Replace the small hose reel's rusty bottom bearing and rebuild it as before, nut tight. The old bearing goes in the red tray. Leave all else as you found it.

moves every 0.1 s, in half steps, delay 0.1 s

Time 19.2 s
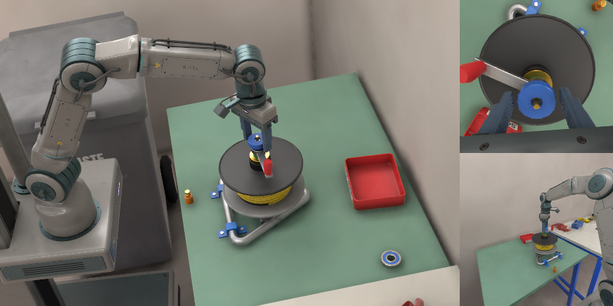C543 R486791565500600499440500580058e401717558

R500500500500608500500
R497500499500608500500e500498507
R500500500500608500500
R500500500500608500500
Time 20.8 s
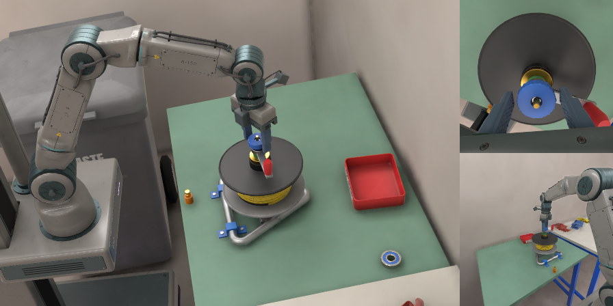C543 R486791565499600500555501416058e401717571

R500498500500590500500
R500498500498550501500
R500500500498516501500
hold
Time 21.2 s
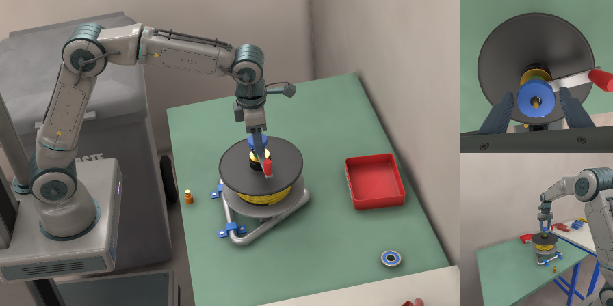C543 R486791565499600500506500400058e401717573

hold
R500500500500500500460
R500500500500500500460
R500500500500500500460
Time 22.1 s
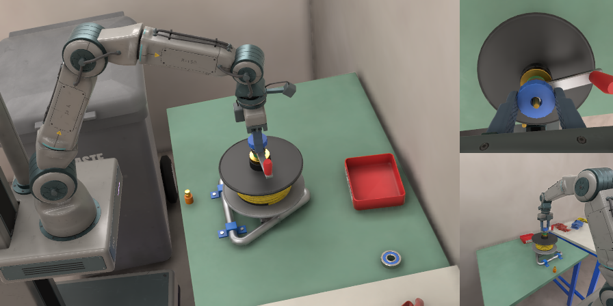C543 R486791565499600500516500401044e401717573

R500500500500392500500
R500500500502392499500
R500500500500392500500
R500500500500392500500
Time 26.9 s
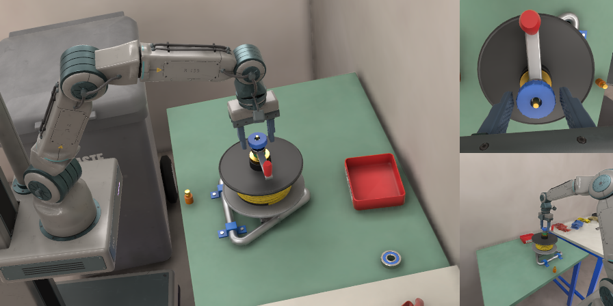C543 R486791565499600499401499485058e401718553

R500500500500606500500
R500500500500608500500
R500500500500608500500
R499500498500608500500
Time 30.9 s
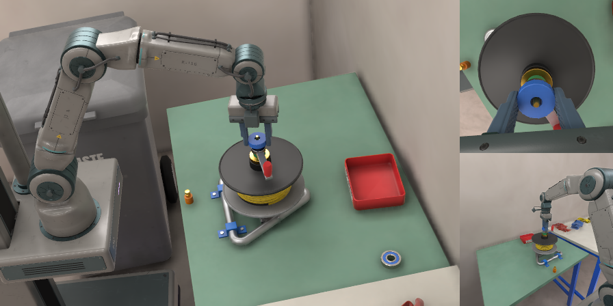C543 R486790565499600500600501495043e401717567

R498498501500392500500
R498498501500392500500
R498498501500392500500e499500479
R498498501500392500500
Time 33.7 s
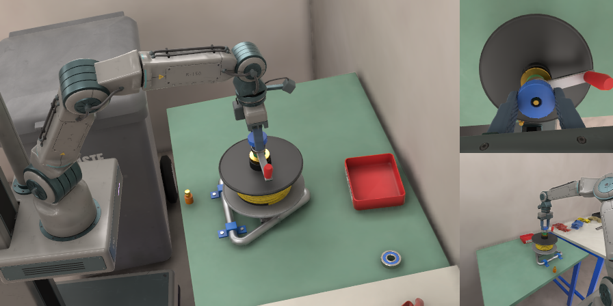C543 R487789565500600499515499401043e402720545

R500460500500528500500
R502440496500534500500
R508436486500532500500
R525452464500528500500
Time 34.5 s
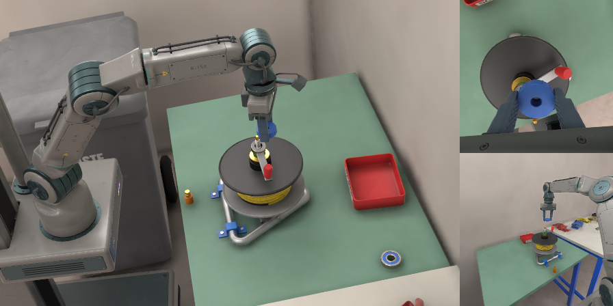C543 R494776554499600500477499403043e408724544

R555560425497544499500
R551568430497548499500
R547574435500550500500
R543580439500550500500
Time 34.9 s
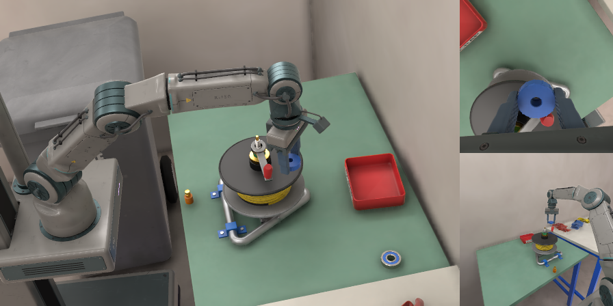C543 R506788538499600499447499416043e419734539

R541586443499548498500
R538590450499548498500
R532594455499546498500
R527600463500544500500
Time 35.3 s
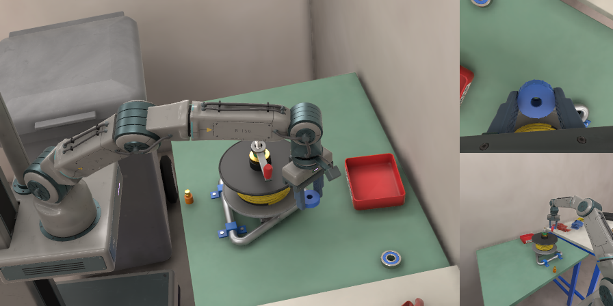C543 R515806526499600499420499440043e428746535

R522602471500540500500
R517604478499534498500
R510600485499528498500
R505582492500518500500
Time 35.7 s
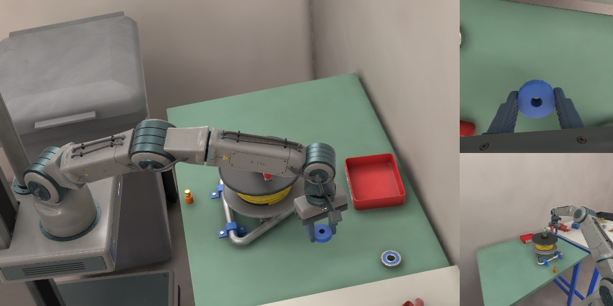C543 R520828519499600500406499467043e435757533

R501560497500510500500
R500540500
R500524500
R500514500
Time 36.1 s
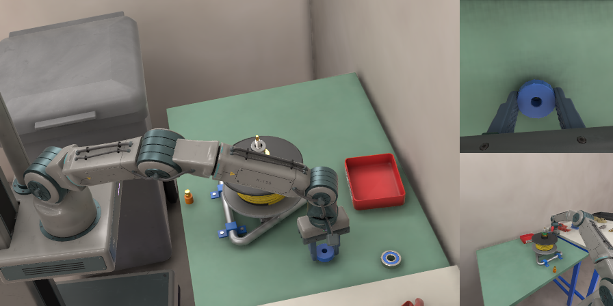C543 R520842518499600499403499476043e437762532

hold
hold
R498502501500500500519
hold
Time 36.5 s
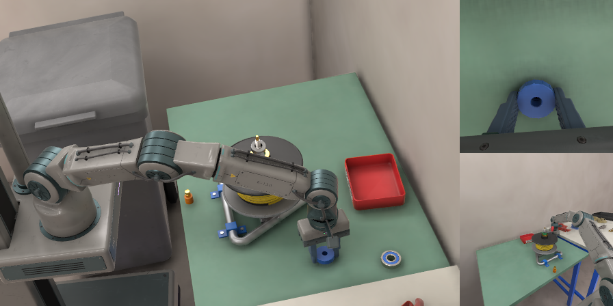C543 R521844518499600499403499476043e437762531

hold
hold
R500486500
R500464500
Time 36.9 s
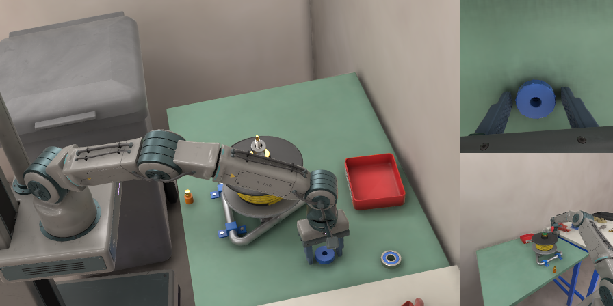C543 R520844518500600499403499476062e437762531

R500436500500508500490
R498412504499522503500
R493398509499536503500
R489392513500544504500
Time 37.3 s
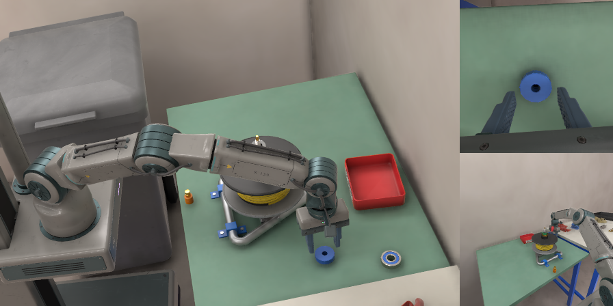C543 R520832518499600499401499483052e436758533

R483392519500550504500
R480396528500556504500
R473398537500560504500
R467404543503562505500
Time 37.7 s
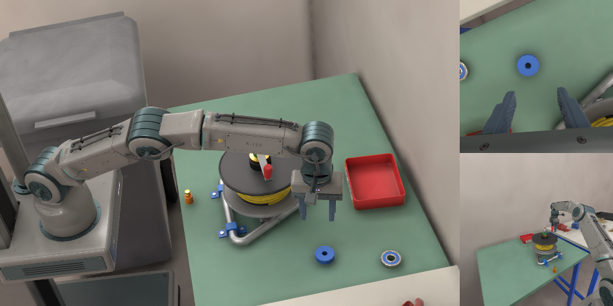C543 R517809523496600500402496520052e433750538

R462412550503564505500
R458418558503564505500
R454428567503564505500e454442525
R448438573503562505500
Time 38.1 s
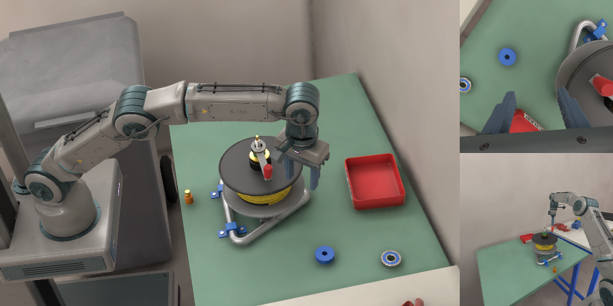C543 R509790533494600504422493562052e426739545

R442450579504560502500
R439460585504556502500
R437478586504552502500
R441498584504546502500
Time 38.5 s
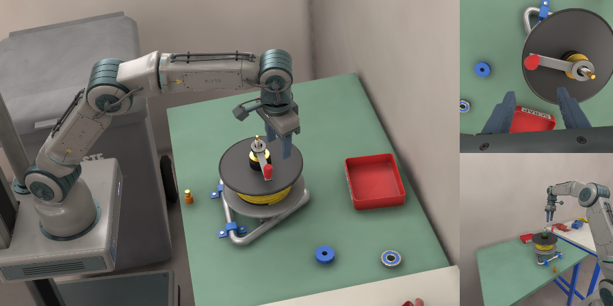C543 R497779550495600508456491589052e413725552

R450516569503534501500
R468528545503522501500
R486528520503512501500
hold
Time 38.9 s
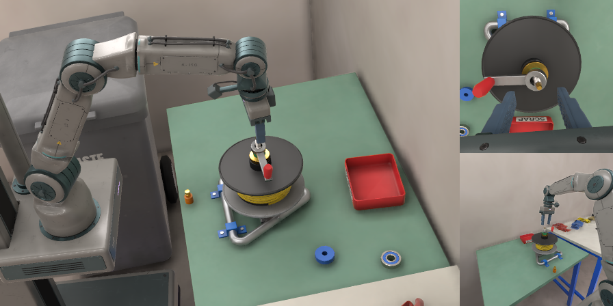C543 R487780564497599511480489597052e401717558

R498502501
R500498500500500500500
R500500500
hold
R500506500503500501500
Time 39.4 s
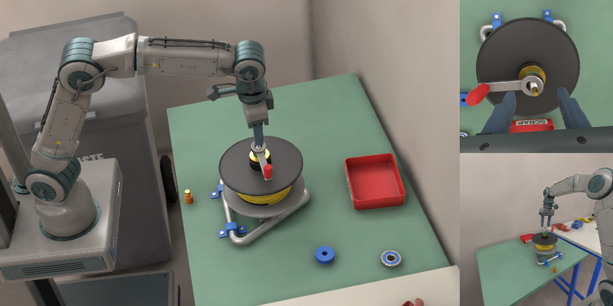C543 R486783565497599512484488598052e401717558

R502516499507498503500
R502528499511498503500
R502538499516498504500
R499538498516496504500
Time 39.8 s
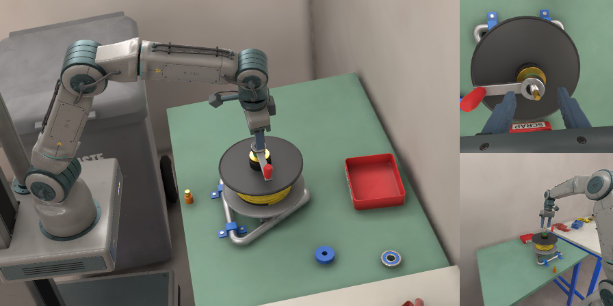C543 R487787565496598517483482597052e402718557

R499532498512496504500
R500518500508498502500
hold
R500502500
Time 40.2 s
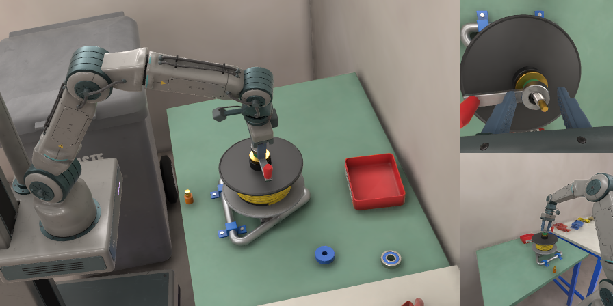C543 R487793565493596526481473595052e405720554

hold
R500500500500500500460
R500500500500500500460
R498500501500500500465
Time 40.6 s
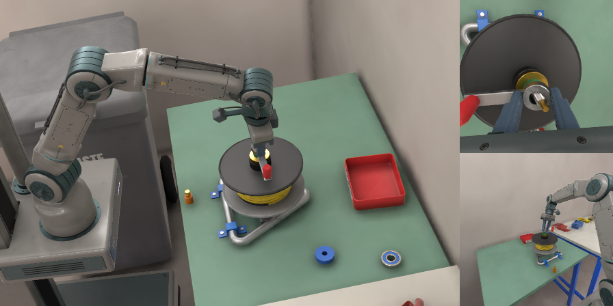C543 R487793565493596526481473595035e405720554

hold
R500498500496500500500
R500498500489500497500
R498496501479500496500
R498494501471500494500
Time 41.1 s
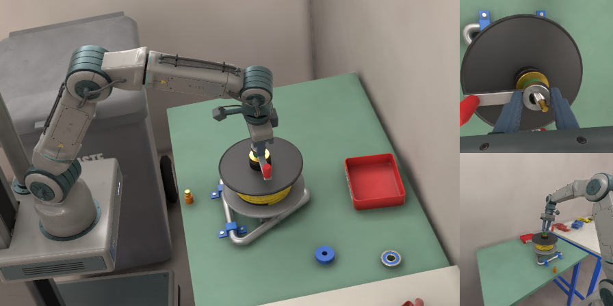C543 R487793565494597522481477595035e405719555

R501492502470500492500
R501490502475500494500
R498476501485500495500
R500450500493500497500
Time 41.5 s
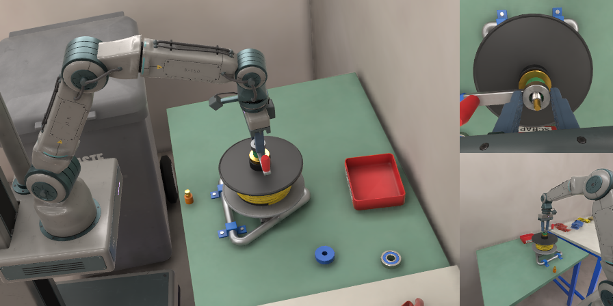C543 R486792565498600503481497598035e402717560

R498434497
R496440493
R488466479
R475498459500502500500
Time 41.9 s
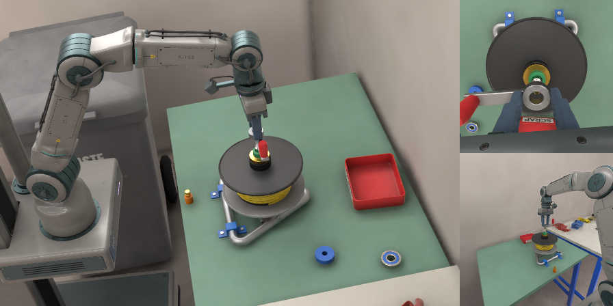C543 R486780565499600500481500598035e399716561

R464528440500504500500
R457550428500504500500
R455564424498504501500
R454572427498506501500
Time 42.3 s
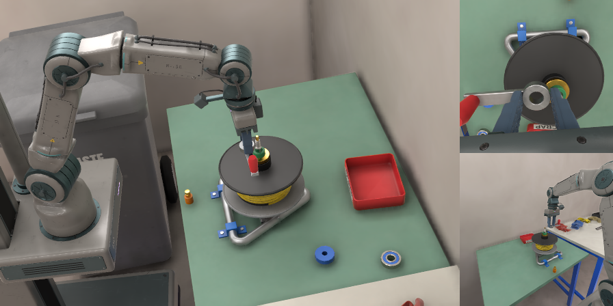C543 R479785553500600500483500599035e393713559

R457574428500506500500
R458576430500506500500
R460580433498506501500
R460584437498506501500
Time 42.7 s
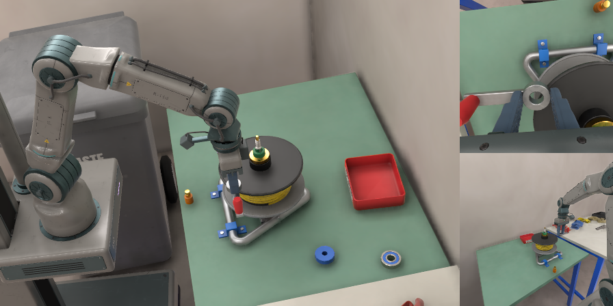C543 R469801538499600500487500599035e390712555

R462586441500506500500
R465588442499506498500
R469592448499506498500
R474596457
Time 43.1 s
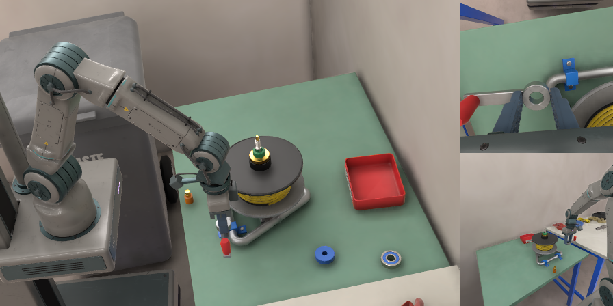C543 R462817527499600500491500600035e393714550

R483590471498504501500
R492572486
R498550497
R497534499
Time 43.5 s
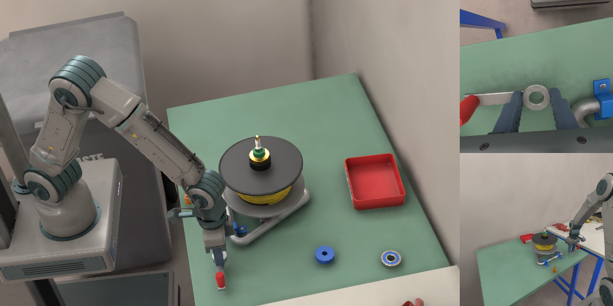C543 R458838519499600500494500600035e400719544

R497520499
R500508500
hold
hold
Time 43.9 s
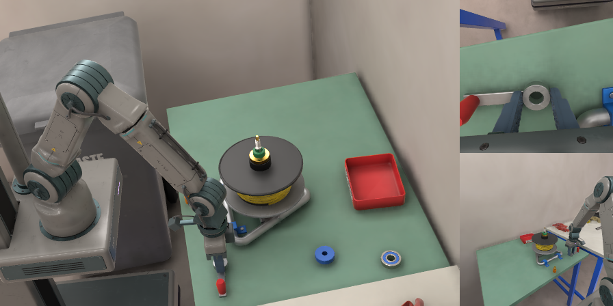C543 R457843519499600500494500600035e403721543

R500500500
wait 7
R500500500500500500517
hold
hold
hold
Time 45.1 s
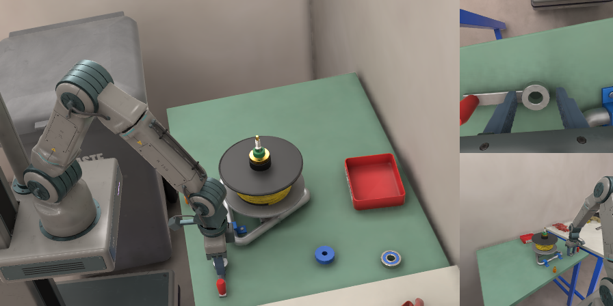C543 R457843519499600500494500600052e403721543

R500496500
R500476500
R500450500500500500518
R501422502
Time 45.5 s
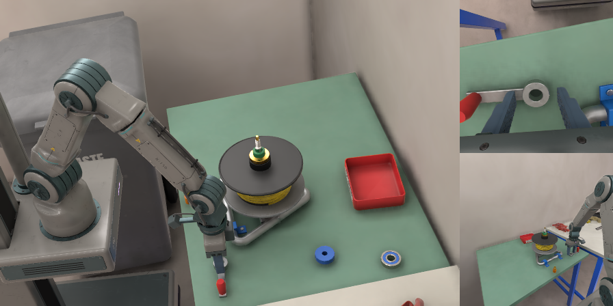C543 R457840519499600500494500600066e402720544

R503402505
R507392512
R512392521
R520394530
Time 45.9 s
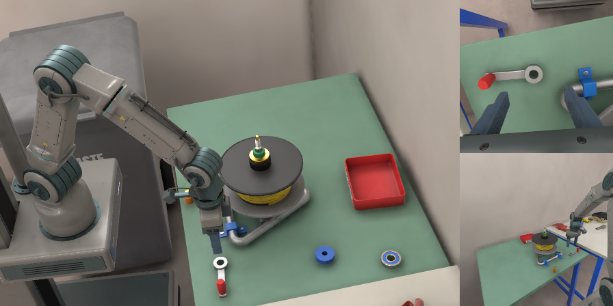C543 R458819520499600499494500600070e392714549

R525398538
R530406550
R534412557
R541420564
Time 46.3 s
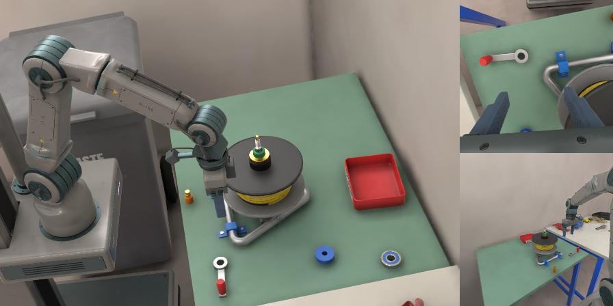C543 R464797529499600499494501600070e386711555

R545428571
R548440581
R551454586
R555476588
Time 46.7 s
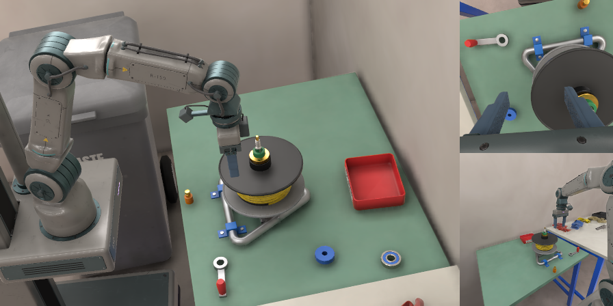C543 R472784543499600499494501600070e388711558

R555500588
R548534576
R535564558
R519588533
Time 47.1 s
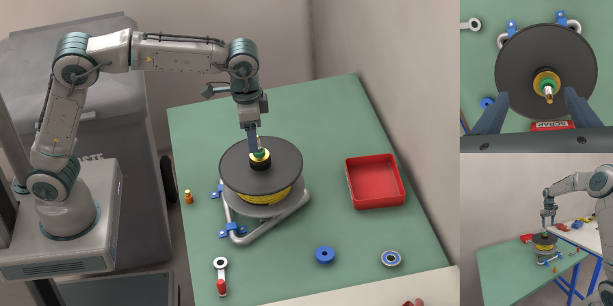C543 R485785562499600499494501600070e398715561

R508594514
R502578503
R500554500
R500526500
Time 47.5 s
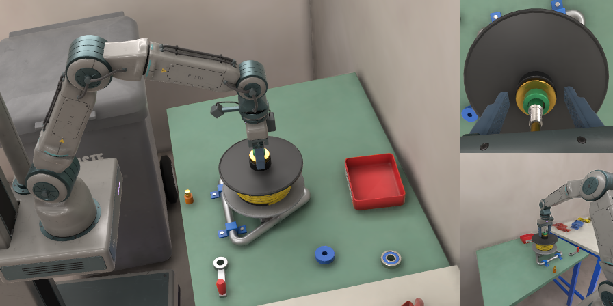C543 R486802565499600499494501600070e404718562

hold
hold
R499498498502500499460
R499498498502500499460
